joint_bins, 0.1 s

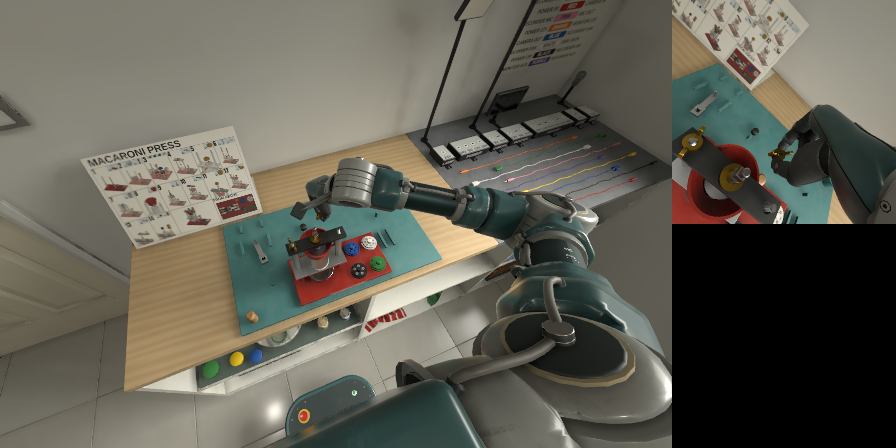R joints 44 54 -59 122 36 -71 51, 499 -133 238, 1 0 -100, 98 20 1, 4, tips 15 34 124, 15 61 126, 7 45 63, -10 43 56, -22 42 51. Torso joints 852. Base. Camera 120 -30 762, 53 -20 -83, -36 -93 0

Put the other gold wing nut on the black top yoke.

126 135 131 139 128 120 137 0 128 128 128 128 128 128 128 128 128 128 128 128 128 128 128 128 128 128 128
